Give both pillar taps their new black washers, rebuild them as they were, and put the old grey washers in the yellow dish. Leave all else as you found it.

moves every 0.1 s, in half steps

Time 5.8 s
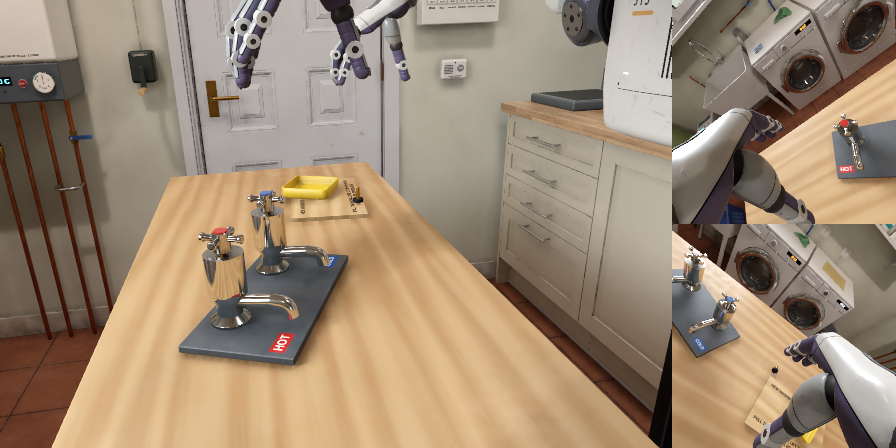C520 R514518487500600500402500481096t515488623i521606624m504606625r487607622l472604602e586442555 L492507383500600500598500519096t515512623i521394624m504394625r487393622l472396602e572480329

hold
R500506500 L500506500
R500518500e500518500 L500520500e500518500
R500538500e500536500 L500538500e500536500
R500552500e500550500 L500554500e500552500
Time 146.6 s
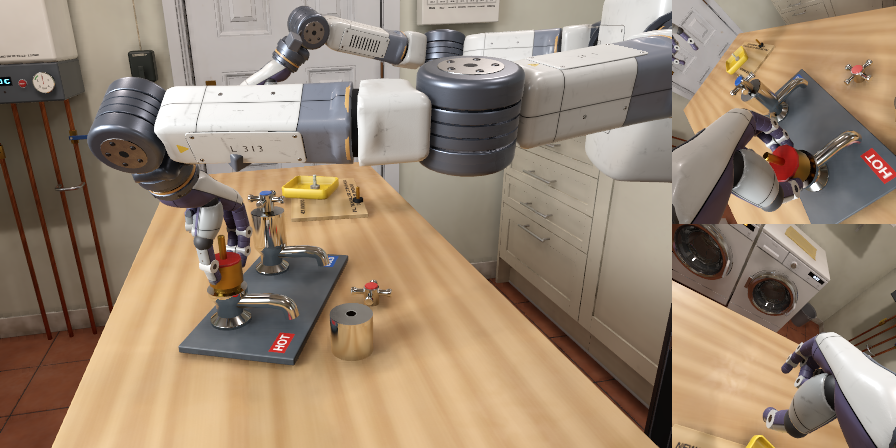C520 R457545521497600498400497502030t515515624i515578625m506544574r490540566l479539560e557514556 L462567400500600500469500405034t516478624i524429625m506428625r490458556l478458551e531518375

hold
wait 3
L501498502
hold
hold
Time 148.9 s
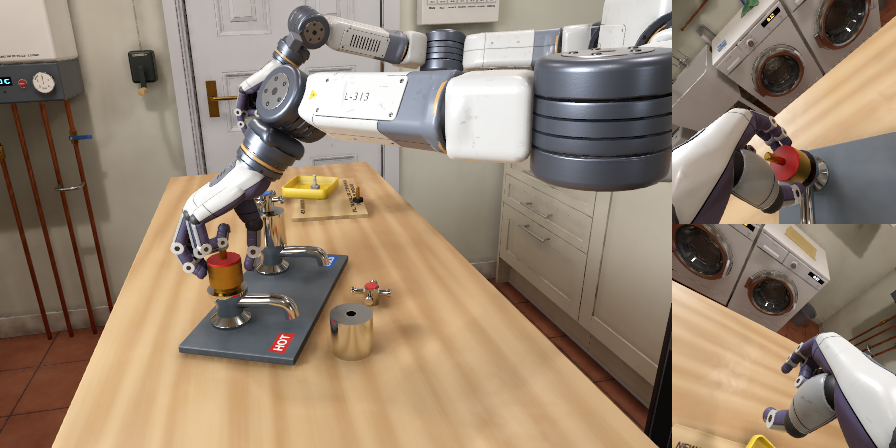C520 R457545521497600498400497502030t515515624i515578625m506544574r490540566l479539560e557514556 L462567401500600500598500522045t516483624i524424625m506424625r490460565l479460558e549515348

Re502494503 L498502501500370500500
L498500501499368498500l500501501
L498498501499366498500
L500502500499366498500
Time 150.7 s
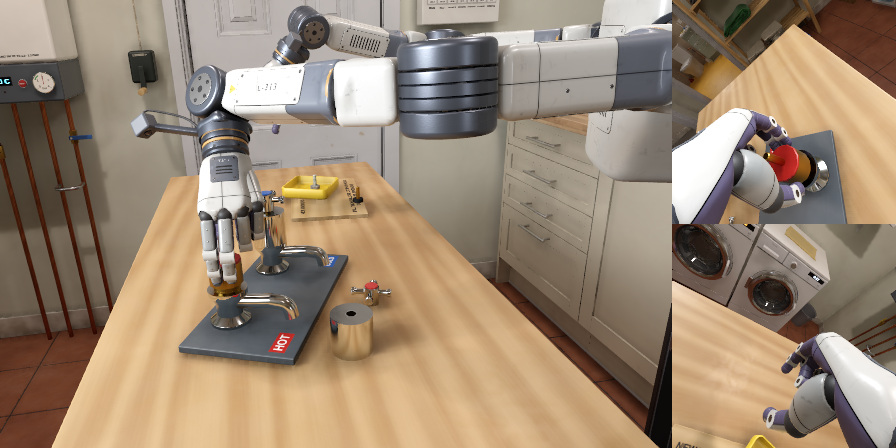C520 R457545521497600498400497502030t515515624i515578625m506544574r490540566l479539560e557514556 L462567401500600500482500598044t515483624i524424625m506424625r490460566l478461560e527513383

L500500500500502500500e500490497
Re500500500 L500500500500506500500t500495500i500505500m500505500e502484496
L500498500500512500500t500499500i500501500m500501500e504484489
L500500500500536500500t501491498i499504499m500504499r500500499l501499499
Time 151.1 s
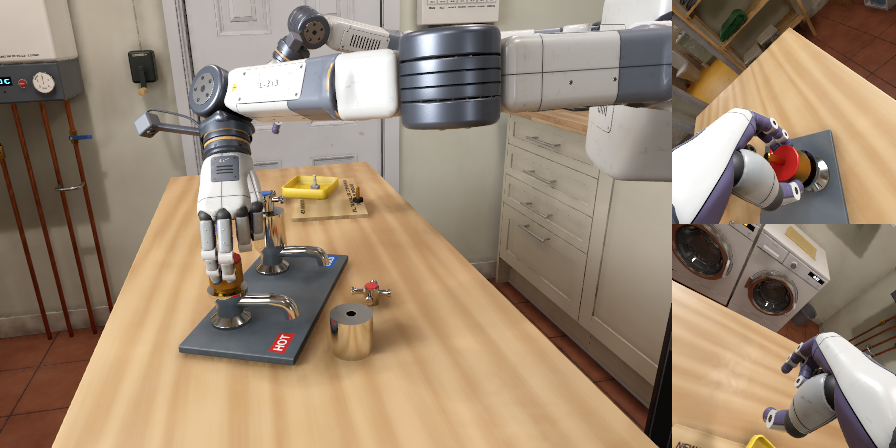C520 R457545521497600498400497502030t515515624i515578625m506544574r490540566l479539560e557514556 L462567401500600500488500599038t515480625i524427626m506427626r490460566l478461560e527511382

L500500500500564500500t501483496i499508498m500507497r500500497l501500497
L499500498501596502500t502479495i499511498m500510497l501500497e537480417
L499500498501616502500r500500497l501500497
L499500498501628502500t502479495i499511498m500511497r500500497l501500497
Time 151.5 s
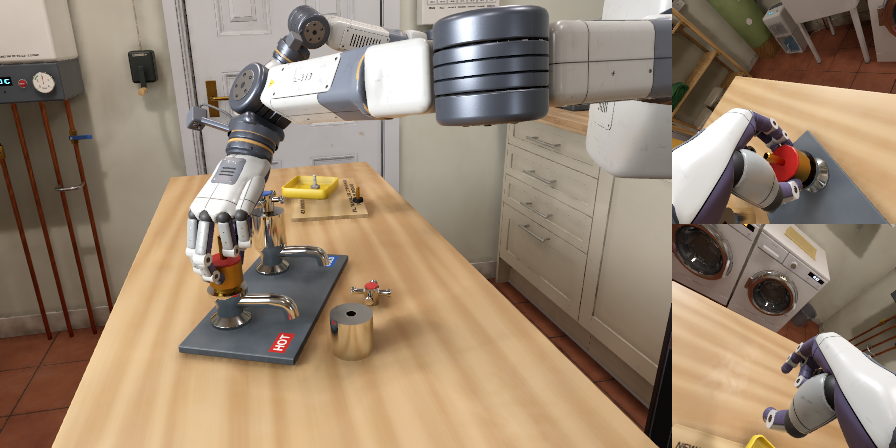C520 R458545521497600498400497502030t515515624i515578625m506544574r490540566l479539560e557514556 L462567401500600500550500586035t515478624i524429625m506428625r490460562l479461556e533508368

L498498501500626500500m500510497
L498498501500612500500r500500497l500500498
L498498501500596500500
L498498501501580502500r500499497l500499498
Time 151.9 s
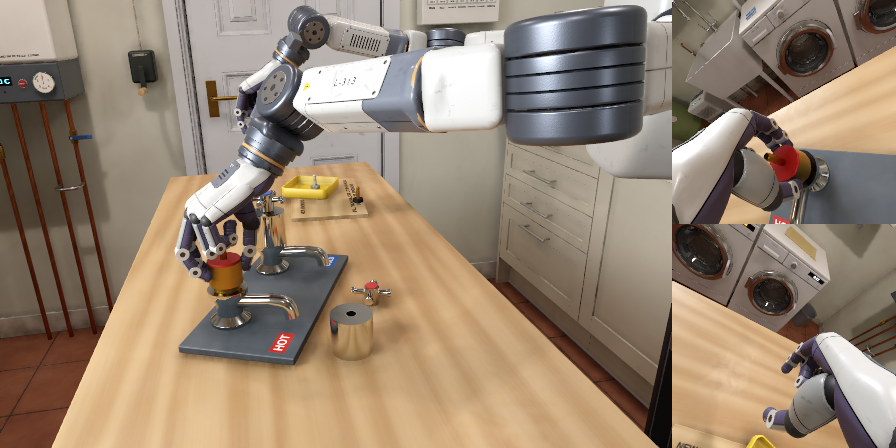C520 R457545521497600498400497502030t515515624i515578625m506544574r490540566l479539560e557514556 L462567400501600499595500532034t515478624i524429625m506429625r490460559l479461554e545509352

L498498501501570502500
L498498501501566502500
L500498503500564500500r500499499l500499499
L500500500500498500500
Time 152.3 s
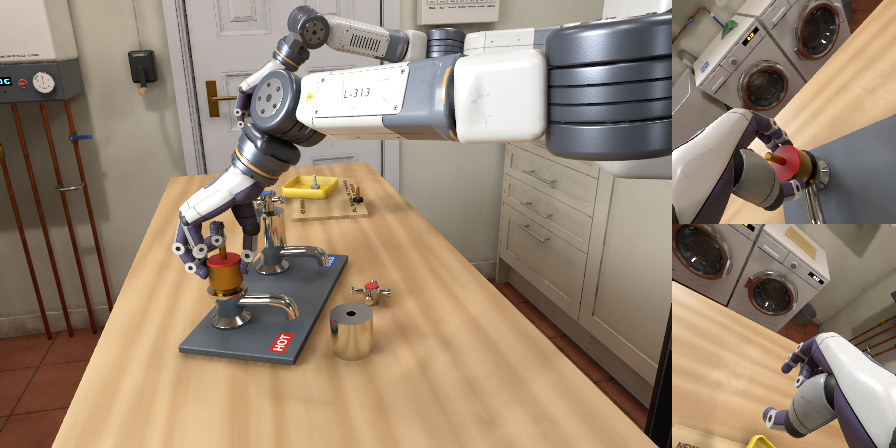C520 R457545521497600498400497502030t515515624i515578625m506544574r490540566l479539560e557514556 L462567400500600500600500491034t519478624i523428625m506430625r490459557l479459552e550510346

Lt497478494m500508497r500499499l500499499
L500500503
hold
Lr499499499
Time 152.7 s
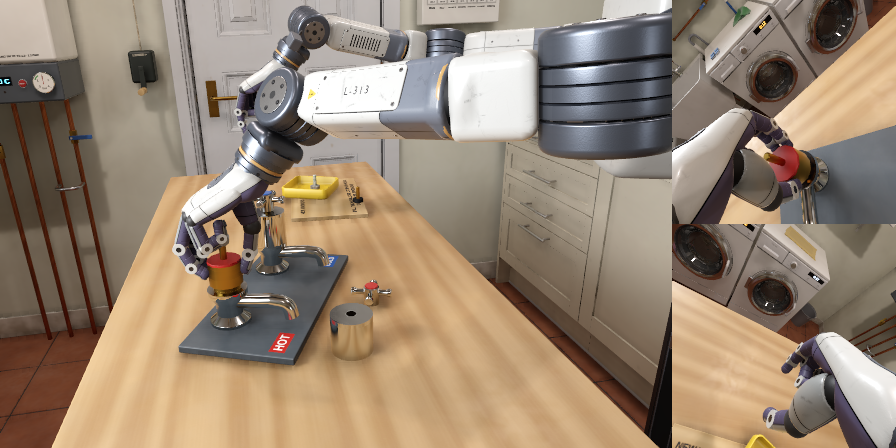C520 R458545521497600498400497502030t515515624i515578625m506544574r490540566l479539560e558514556 L462567400500600500600500505034t514478624i524429625m506429625r490458556l478459551e549510347

Lt501481496i499510498
L500500500500498500500t500491498i500504499m500504499r500499500
Lt500501500i500499500m500499500r501501500
L500500500500498500500t500502500i500497500m500497500
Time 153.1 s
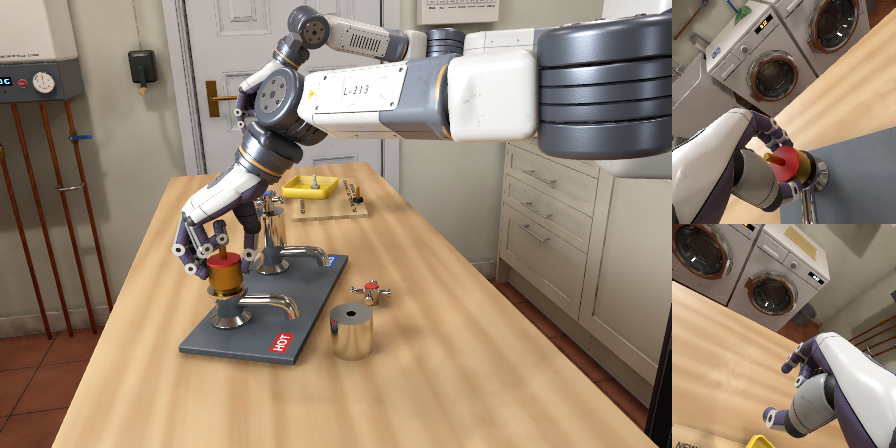C520 R457545521497600498400497502030t515515624i515578625m506544574r490540566l479539560e558514556 L462567400500600500600500506037t514480624i524428625m506428625r490458556l478459551e549510347

L500498500t500504500i500495500m500496500
L500480500t500512500i500487500m500487500r500500503l500501501
L500454500500502500500t501520500i500481500m500481500r500501503l500502505
L500432500t501515500r499501507l500501504
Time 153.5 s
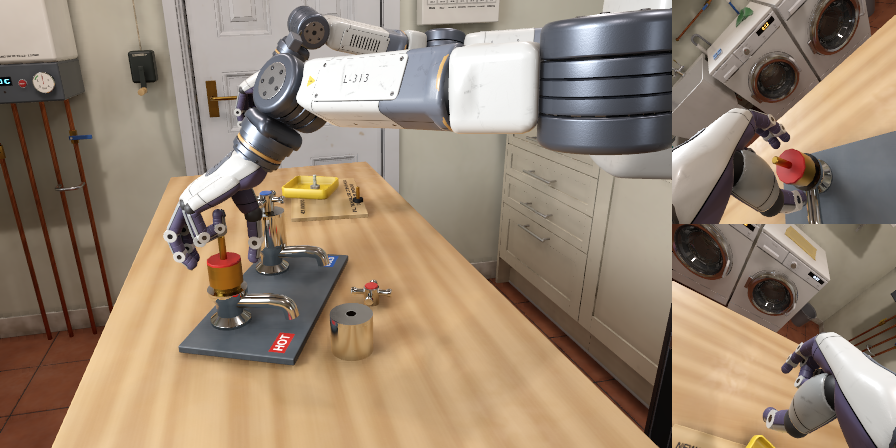C520 R457545521497600498400497502030t515515624i515578625m506544574r490540566l479539560e558514556 L462562400500600500600500506069t515495625i524411626m506411625r491459559l478460554e550509347

L502422499e503474498
L516434495r500501503l501500502e511474492
L539454488499496498500r500500502
L572486476499492498500r500500502l500500502
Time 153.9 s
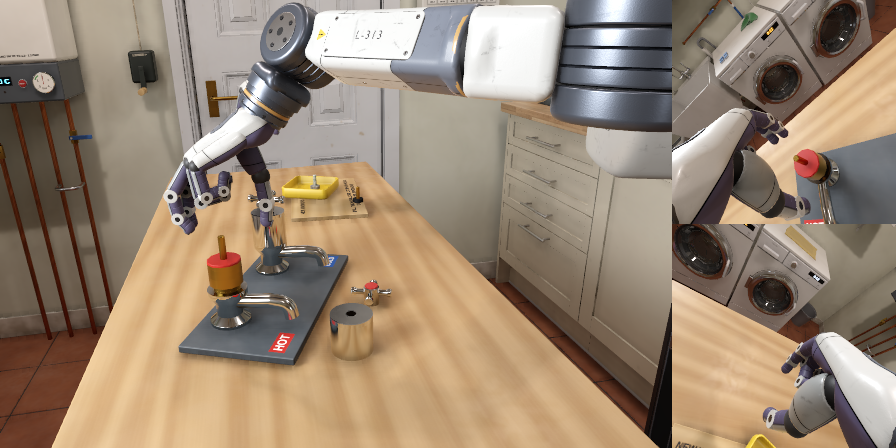C520 R457545521497600498400497502030t515515624i515578625m506544574r490540566l479539560e558514556 L466551399500600499600500507077t515500624i524407626m506407625r490460564l479460557e552505345

L596508465500490500500l500500502
L613532457500490500500r500500502
L619546458500490500500l500500501
L611560461499488498500l500500501
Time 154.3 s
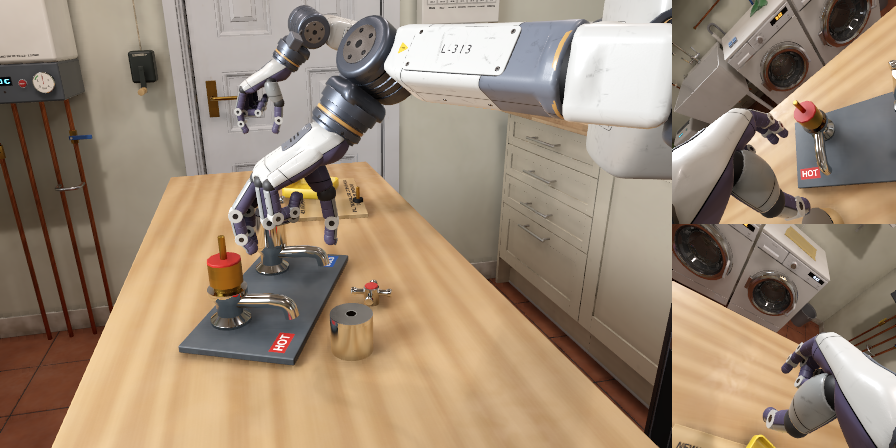C520 R458545521497600498400497502030t515515624i515578625m506544574r490540566l479539560e557514556 L488557391499600500599501514078t515500624i524407626m506407625r490460566l478460558e567508334

L602574465500488497500
L576578475500490497500
L548574484500492500500
L524554492
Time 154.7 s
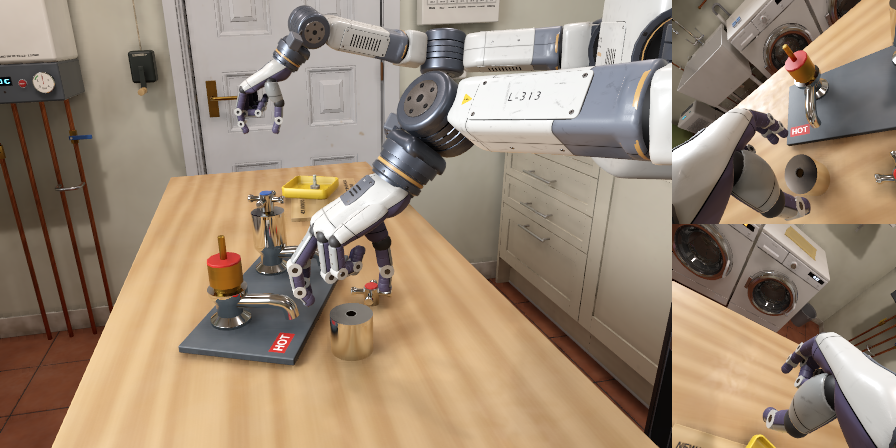C520 R458545521497600498400497502030t515515624i515578625m506544574r490540566l479539560e558514556 L501571387500600499598500521078t515500624i524407626m506407625r490460566l478460559e579511329

hold
hold
hold
L500508500t500495500i500504500m501505500
L500520500502500499500
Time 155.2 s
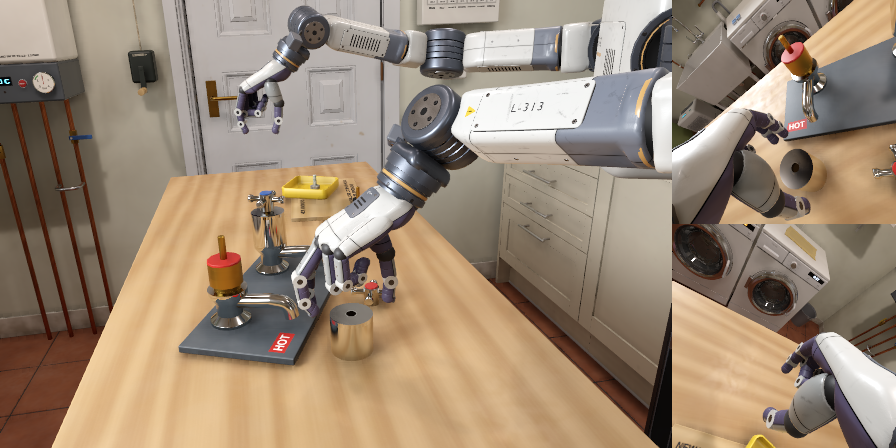C520 R458545521497600498400497502030t515515624i515578625m506544574r490540566l479539560e558514556 L502573386500600499598500521076t515499624i524408626m506408625r490460566l478460559e580512329

L500532500t500495500i500504500m500505500
L500536500t500495500i500504500m500505500
L500532500t500495500i500504500m500505500
L500522500t500496500i500504500m500505500
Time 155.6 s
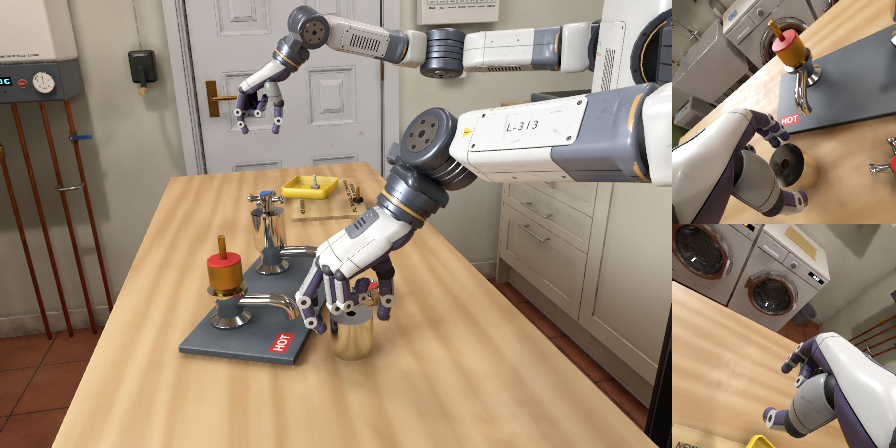C520 R457545521497600498400497502030t515515624i515578625m506544574r490540566l479539560e557514556 L502579386500600500598500521063t515492624i524413626m506415625r490460566l478460559e579512329

L500510500t500496500i500505500m500505500
L500504500t500496500i500505500m500505500
Lt500496500i500505500m500505500
Lt500496500i500505500m500505500
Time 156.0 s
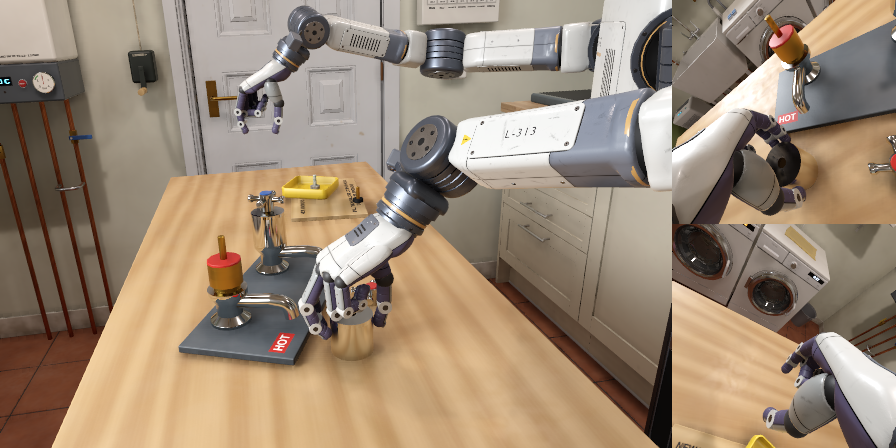C520 R457545521497600498400497502030t515515624i515578625m506544574r490540566l479539560e557514556 L502581386500600500598500521052t515487624i524419626m506421625r490460566l478460559e578513329

Lt500496500i500505500m500505500
Lt500496500i500505500m499500500
Lt500501500i500505500m500499500
Lt500497500i500501500m500502500r500500499
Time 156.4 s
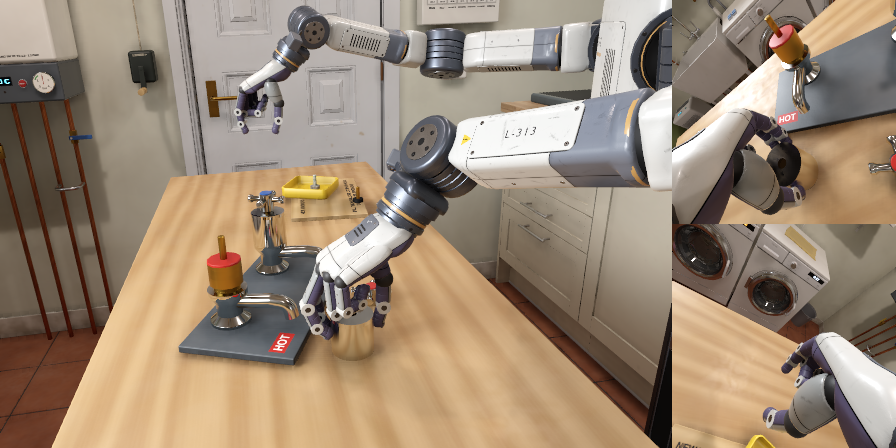C520 R457545521497600498400497502030t515515624i515578625m506544574r490540566l479539560e557514556 L502581386500600500598500521048t515487625i524424626m506423625r490460566l478460559e578513329

Lt500490499i499504499m500506499r500499498l501500499
Lt501484498i499506499m500508498r500500497l501500497
Lr500500497
L500494500t501484498i499508499m500508498r500500497l501500498
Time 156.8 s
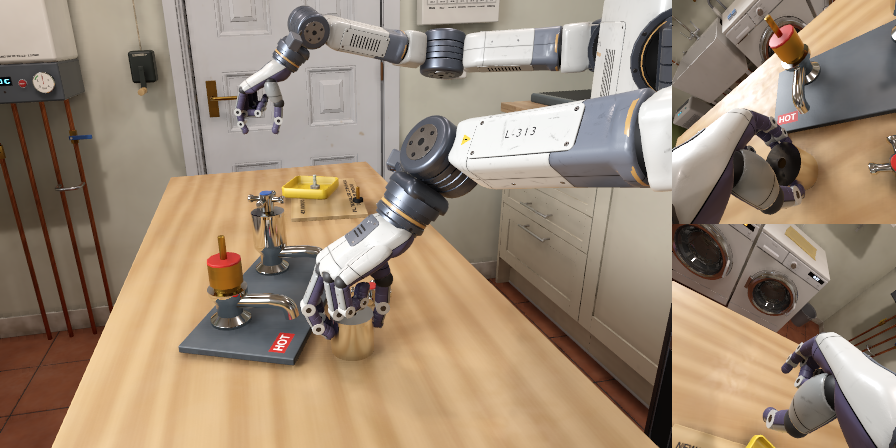C520 R457545521497600498400497502030t515515624i515578625m506544574r490540566l479539560e557514556 L502581386500600500598500521045t515485624i524424625m506424625r490460563l479460556e578513329

L500482500r500500497l500500498
L494454502500502500500r500500497l500500498
L483420508500506500500r500500497l500500498
L462394513500508500500
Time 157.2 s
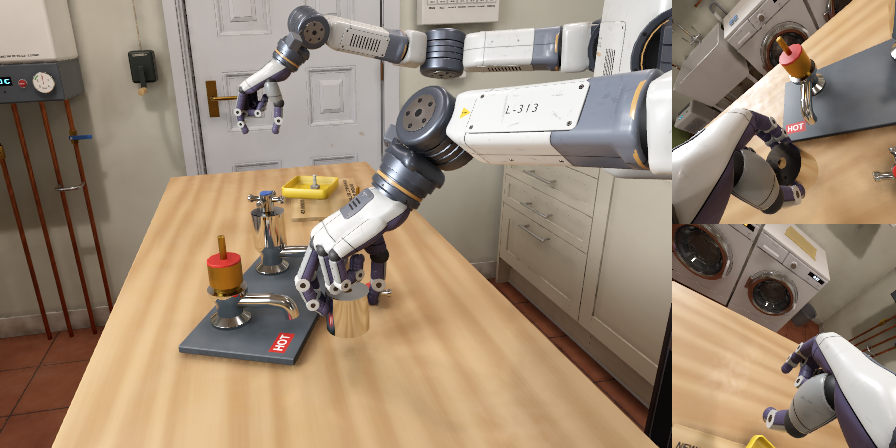C520 R457545521497600498400497502030t515515624i515578625m506544574r490540566l479539560e557514556 L500570387500600500598500519045t515485625i524424625m506425625r490460560l479460554e579512329

Re498500501 L439386522500510500500r500499497l500499498e456478518
L419396529500510500500
L401408535500510500500
L392428540500510500500r500499499l500499499
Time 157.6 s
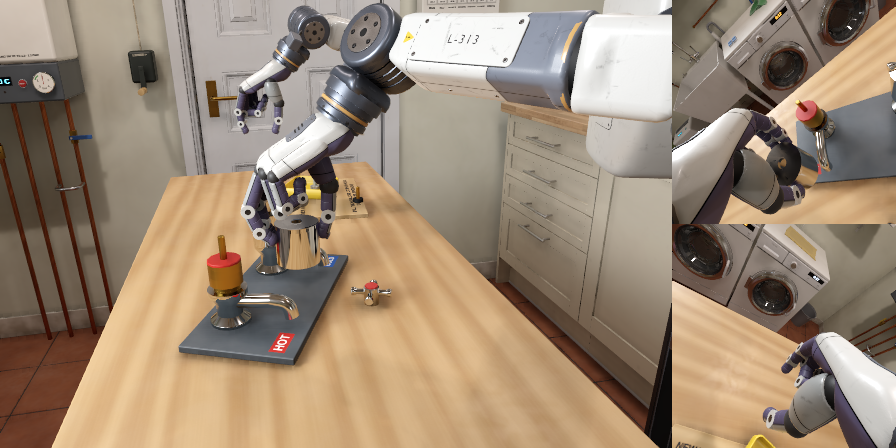C520 R457545521497600498400497502030t515515624i515578625m506544574r490540566l479539560e558514556 L484551393501600500599499512045t515485625i524424625m506425625r490459557l478459552e568507334

L383440541500510500500
L389462539500508500500e416474564
L407488533498508501500r499499499l500500499
L439518522
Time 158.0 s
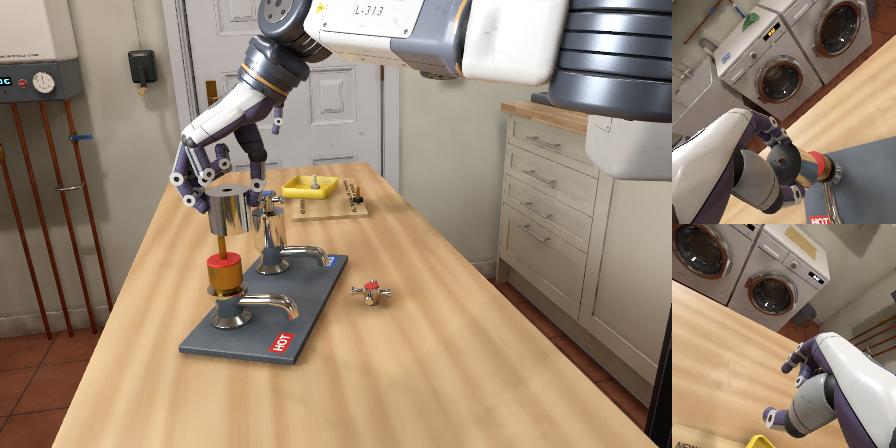C520 R457545521497600498400497502030t515515624i515578625m506544574r490540566l479539560e557514556 L464545400501600500600499506045t515485625i524424625m506425625r490458556l478458551e552503345

L472540509
L493550500501500502500
L500544497
L502528499
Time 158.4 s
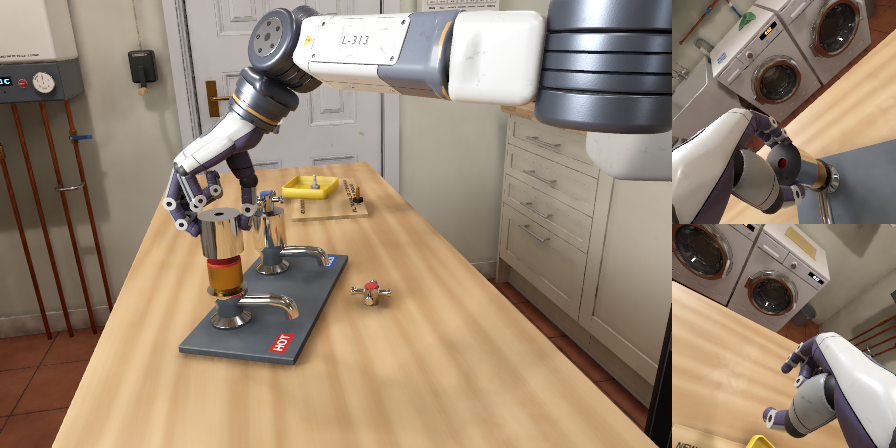C520 R457545521497600498400497502030t515515624i515578625m506544574r490540566l479539560e557514556 L462553400501600500600499506045t515485625i524424625m506425625r490458556l478459551e550506347

L500512500
hold
hold
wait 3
L500502500
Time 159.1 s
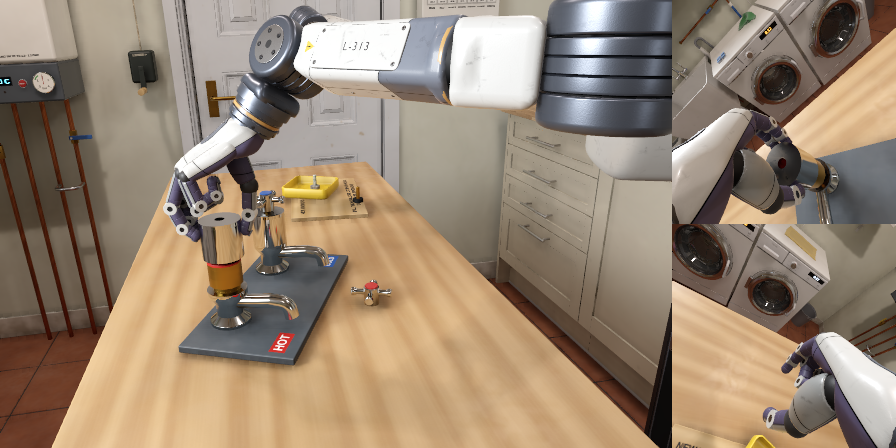C520 R457545521497600498400497502030t515515624i515578625m506544574r490540566l479539560e557514556 L462554400500600500600500506045t515485625i524424625m506425625r490458556l478459551e550506347

L498504501
L498506501
L498508501
L500512500
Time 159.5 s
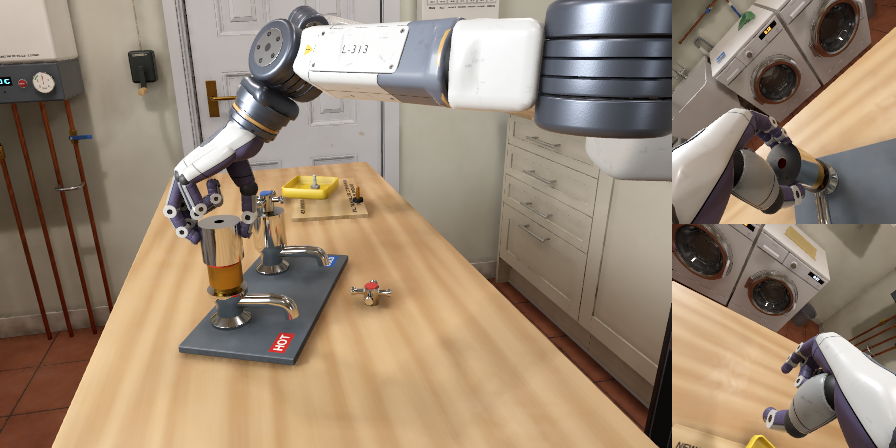C520 R457545521497600498400497502030t515515624i515578625m506544574r490540566l479539560e557514556 L462555401500600500600500506045t515485625i524424625m506425625r490458556l478459551e549506347

L500512500
L500512500
L500512500
L500512500
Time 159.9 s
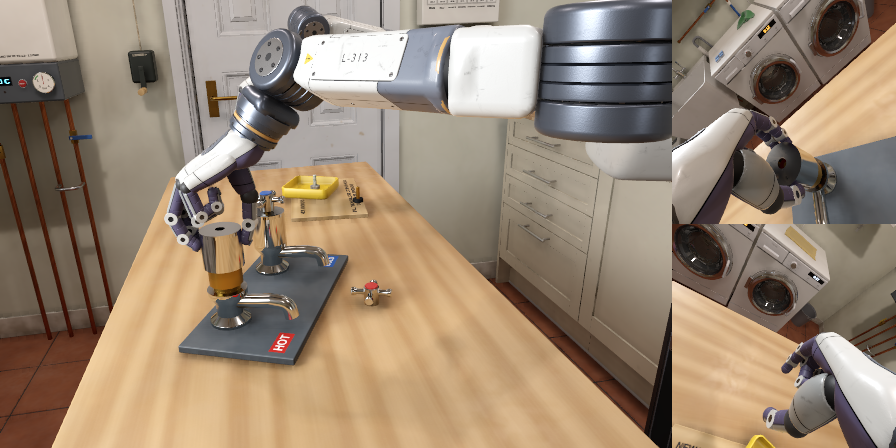C520 R457545521497600498400497502030t515515624i515578625m506544574r490540566l479539560e557514556 L462558401500600500600500506045t515485625i524424625m506425625r490458556l478459551e549507347

L500512500
L500512500
L500512500
L500512500
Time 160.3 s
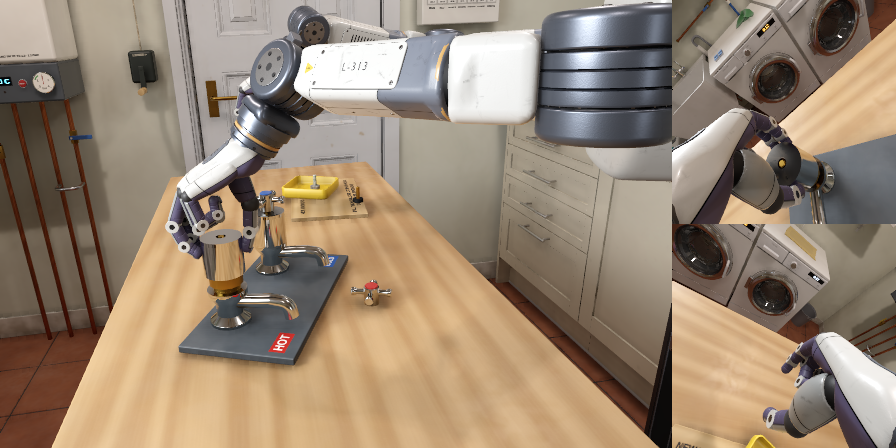C520 R457545521497600498400497502030t515515624i515578625m506544574r490540566l479539560e557514556 L462560401500600500600500506045t515485625i524424625m506425625r490458556l478459551e549508347

L500512500
L501512502
L500512500
L500512500
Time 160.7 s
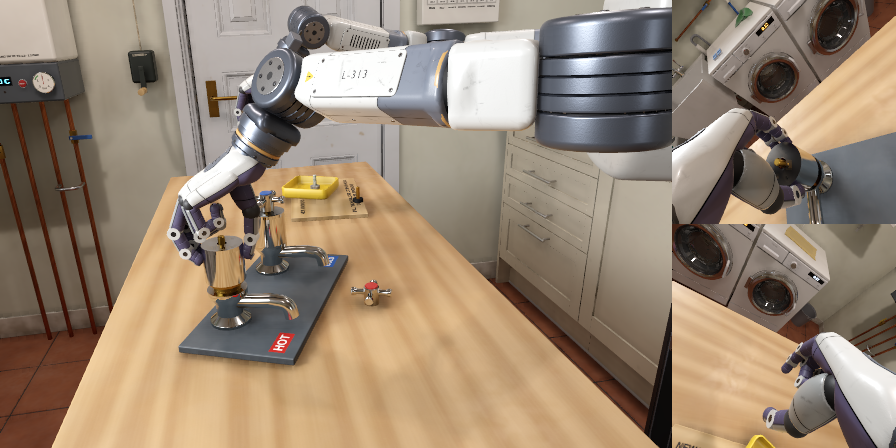C520 R457545521497600498400497502030t515515624i515578625m506544574r490540566l479539560e557514556 L462563401500600500600500506045t515485625i524424625m506425625r490458556l478459551e549509347

L500512500
L500512500
L500512500
L500510500
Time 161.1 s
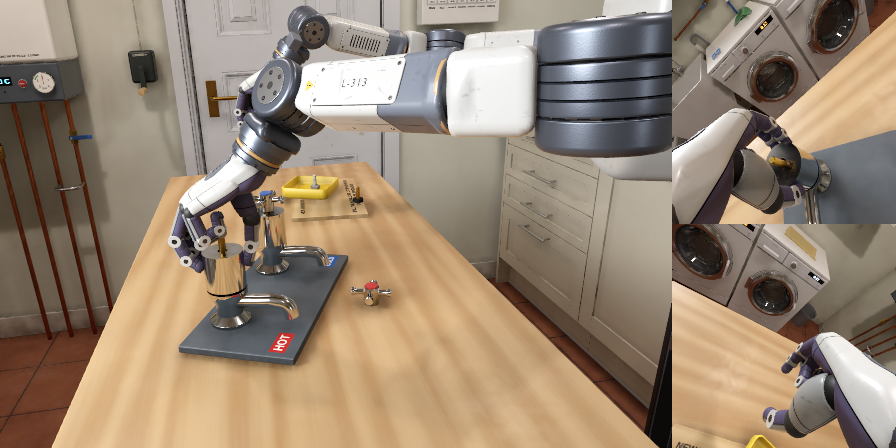C520 R457545521497600498400497502030t515515624i515578625m506544574r490540566l479539560e557514556 L461565401500600500600500506045t515485625i524424625m506425625r490458556l478459551e549510348

hold
hold
R527506479500498500500 Lt500488498i499506499m500506499r500499500
R556512455 L500502500500498500500t500496500i500502500m500502500
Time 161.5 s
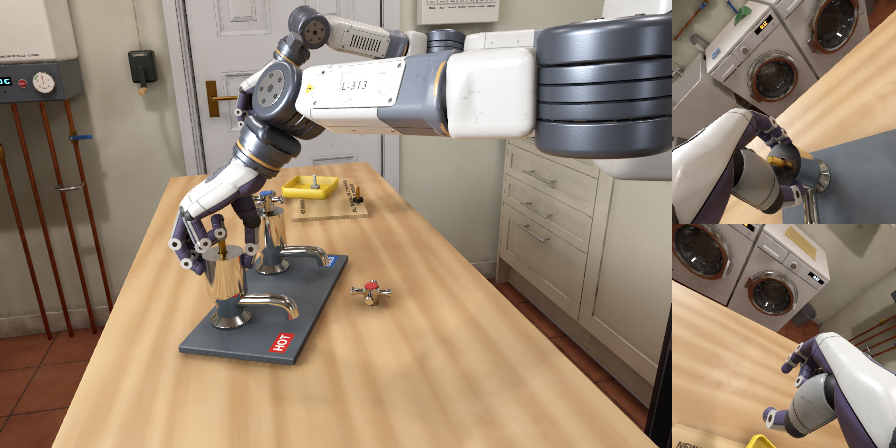C520 R459545520497600498400497501030t515515624i515578625m506544574r490540566l479539560e558514557 L461566401500600500600500506045t515485625i524424625m506425625r490458556l478459551e549510348

R588520431502496499500e523516540 L502500499t500501500i500499500m500499500r500501500
R605522420502494496500e522514536 L502494499t500503500i500497500m500497500r500501500
R615524410502494496500e519514528 L502466499t500505500i500495500m500495500
R617526409502494496500 L500432500500502500500t500516500i500483500m500483500r500500503l500501503
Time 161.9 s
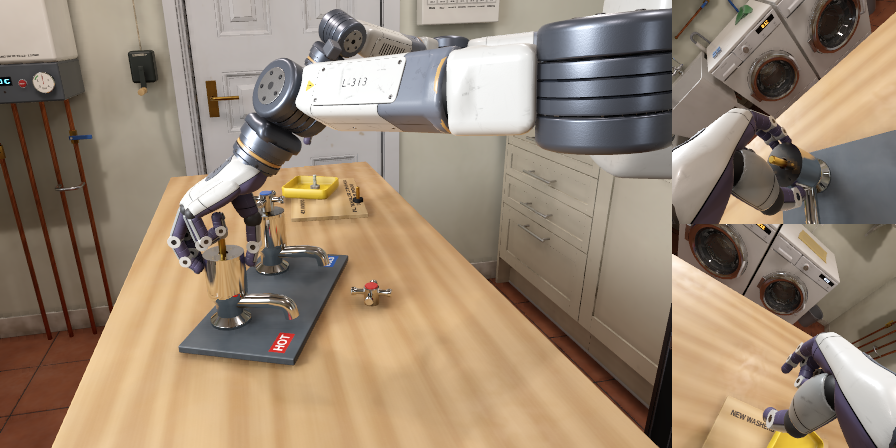C520 R477549506498600499400498498030t515515624i515578625m506544574r490540566l479539560e562518564 L462564401500600500600500507052t515488625i524421626m506421625r490458556l478459551e549509347

R617524409500494497500 L500408500t500512500i500486500m500485500r500501504
R613524414500494497500 L500408500m500490499r500501507l501502506
R597520426500494497500 L500440500t500501500l501501503
R575516440e492504486 L498474501r500500504
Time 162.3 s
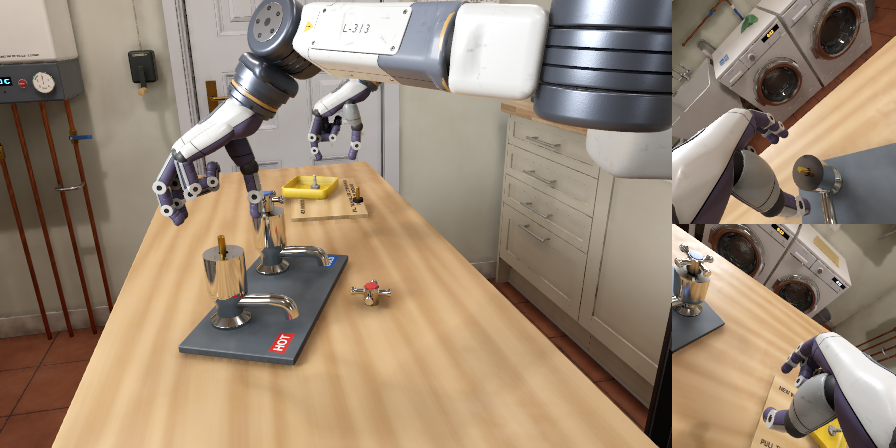C520 R499553489498600499400498494030t515515624i515578625m506544574r490540566l479539560e563522564 L462548401500600500600500506078t515500625i524407626m506407625r490460563l478461556e549505347

R542510466 Lt500499500r500500502l500500502e502494499
R516504485 Lr500500502
R500500497500500497500
R500502500 Ll501500502
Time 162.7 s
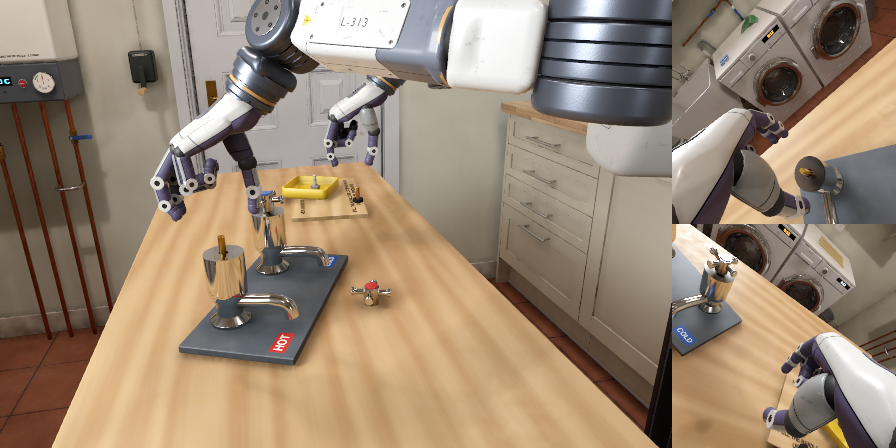C520 R504554485499600500400499494030t515515624i515578625m506544574r490540566l479539560e562521562 L462547401500600500600500506077t515499625i524407626m506407625r490460565l478461558e549504348

hold
R500500500 L500500500 B500500504
B500500514
B500500529
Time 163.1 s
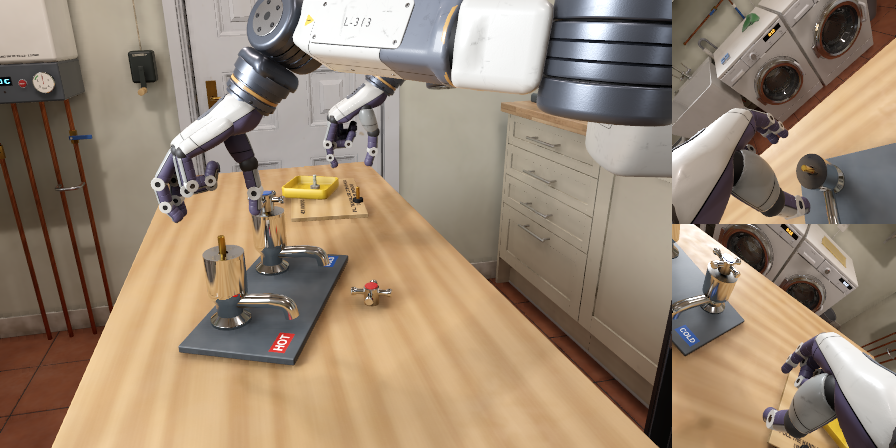C520 R504555483500600500400500492030t515515624i515578625m506544574r490540566l479539560e560521561 L462547398500600500600500508077t515499625i524407626m506407625r490459566l479461559e551504346

B500500545
B500500557
B500500566
B500500571
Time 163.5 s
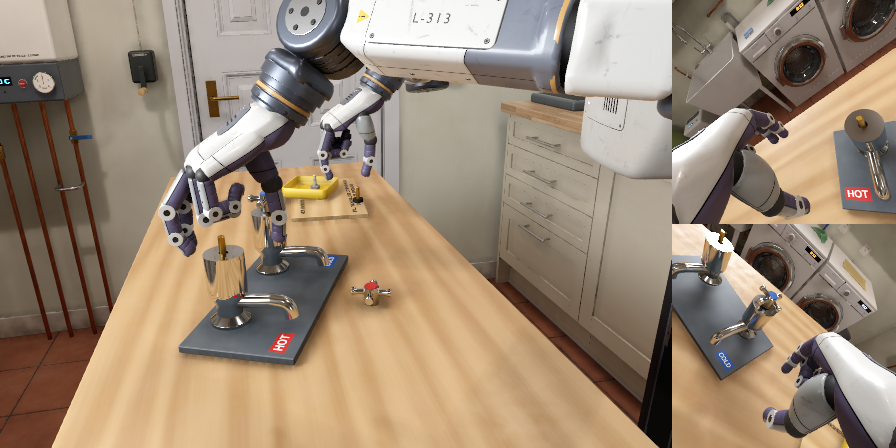C520 R502555461500600500403500477030t515515624i515578625m506544574r490540566l479539560e545521548 L474548371500600500597500523077t515499625i524407626m506407625r490459566l479461560e570504334

B500500574
B500500572
B500500568
B500500558
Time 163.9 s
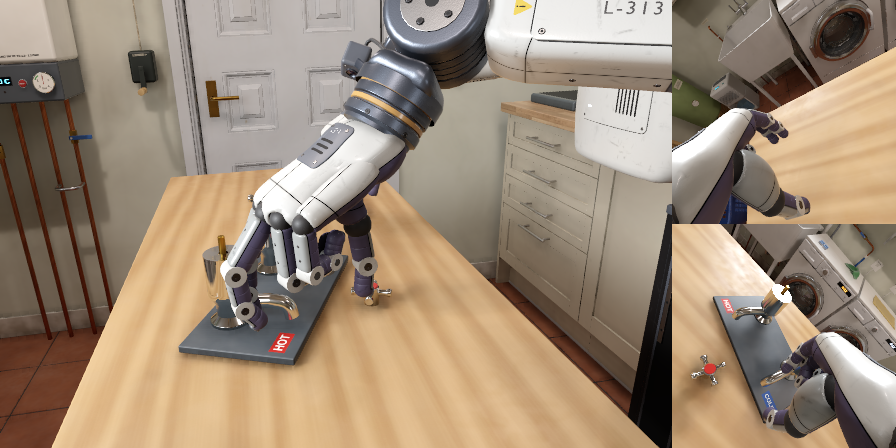C520 R505555432500600500410500457030t515515624i515578625m506544574r490540566l479539560e529521526 L497547338500600500590500543077t515499625i524407626m506407625r490459566l479461560e598504322

B500500546
B500500533
B500500518
hold
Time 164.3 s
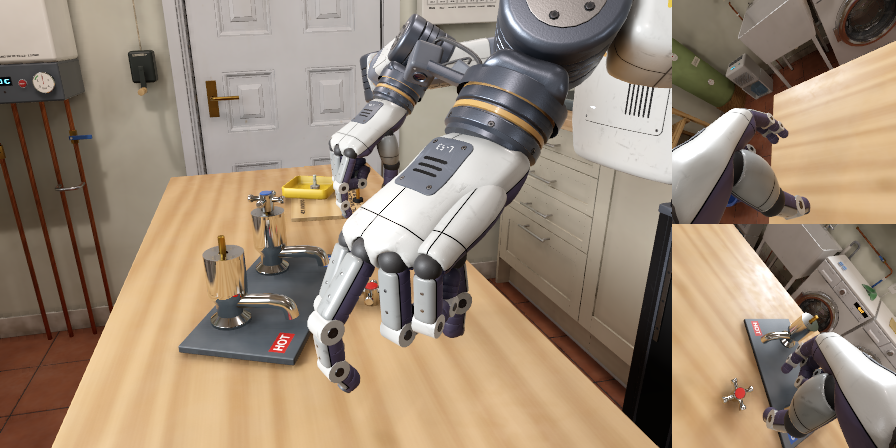C520 R508555419500600500415500447030t515515624i515578625m506544574r490540566l479539560e522521514 L510547324500600500585500552077t515499625i524407626m506407625r490459566l479461560e613504319

hold
hold
hold
hold
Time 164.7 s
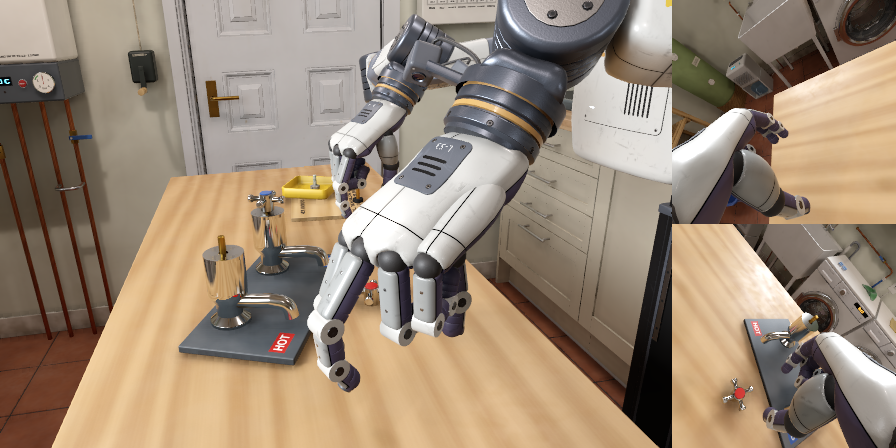C520 R508555419500600500415500448030t515515624i515578625m506544574r490540566l479539560e523521515 L510547325500600500585500552077t515499625i524407626m506407625r490459566l479461560e612504319

R501524494
R503552490
R504586485
R504598482
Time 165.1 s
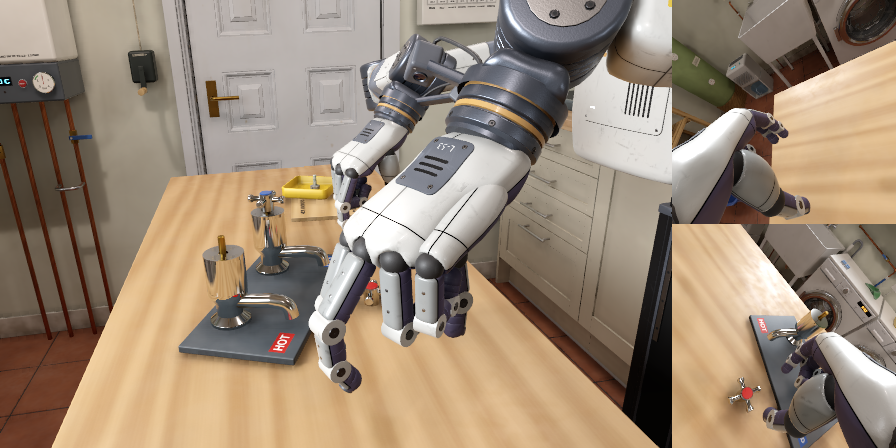C520 R508563417500600500415500448030t515515624i515578625m506544574r490540566l479539560e523526513 L510547325500600500585500552077t515499625i524407626m506407625r490459566l479461560e612504319

R504592482
R503568488e507528492
R502538493e503512498
hold
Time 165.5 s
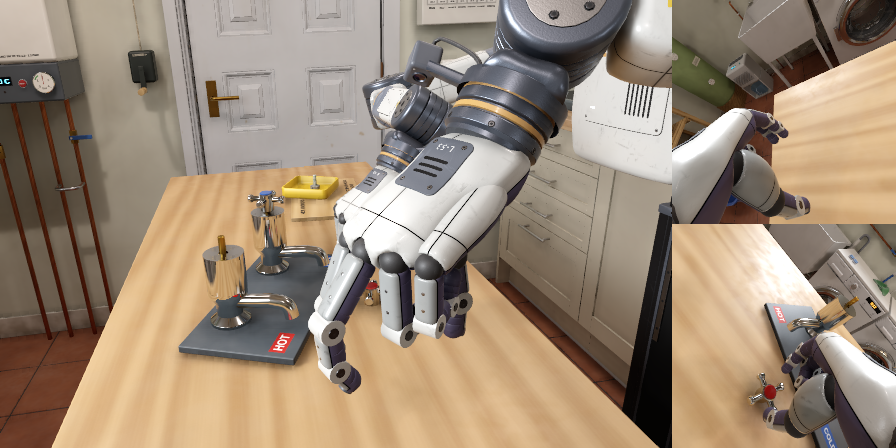C520 R509577415500600500415500447030t515515624i515578625m506544574r490540566l479539560e525532512 L510547325500600500585500552077t515499625i524407626m506407625r490459566l479461560e612504319

R500502500
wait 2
R500500500500498500500
Rt500505500i500495500
R500508500500494500500
